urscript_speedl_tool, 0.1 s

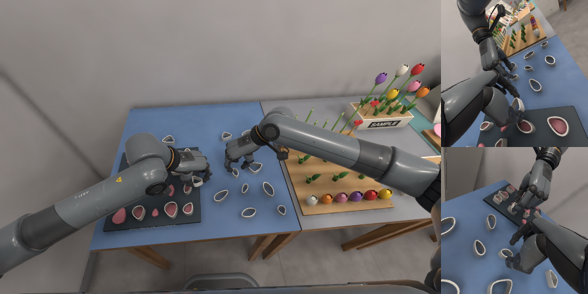R 56 566 356, 0 100 -1, -100 -1 -7, 14, tips 17 25 123, 25 68 125, 6 44 74, -13 40 66. L -71 544 294, 0 100 -1, -86 -1 -51, 15, tips 16 -23 123, 25 -66 125, 6 -44 66, -13 -41 59. Base. Head -2 52. Camera 617, 0 79 61, 100 0 0

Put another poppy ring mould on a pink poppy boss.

speedl(in_tool([0.000, 0.000, 0.000, 0.00, 0.00, 0.00]), a=5) # right
rq_move(216) # right
set_thumb([0.000, 0.000, 0.000]) # right
set_index([0.000, 0.000, 0.000]) # right
set_middle([0.000, 0.000, 0.000]) # right
set_ring([0.000, 0.000, 0.000]) # right
speedl(in_tool([-0.114, -0.007, 0.011, 0.03, 0.06, -0.68]), a=5) # left
rq_move(254) # left
set_thumb([0.000, 0.000, 0.000]) # left
set_index([0.000, 0.000, 0.000]) # left
set_middle([0.000, 0.000, 0.000]) # left
set_ring([0.000, 0.000, 0.000]) # left
set_base([0.000, 0.000, 0.00])
set_head([0.00, 0.00])
